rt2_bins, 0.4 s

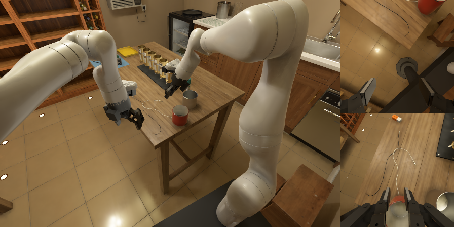R 595 -322 163, 35 27 -90, 47 -88 -8, 30. L 452 -70 194, 0 -9 -100, -70 -71 6, 85. Camera 17 -37 650, 64 -32 -70, -45 -89 0

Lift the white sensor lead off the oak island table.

0 175 165 99 131 105 164 171 128 128 128 128 128 128 0
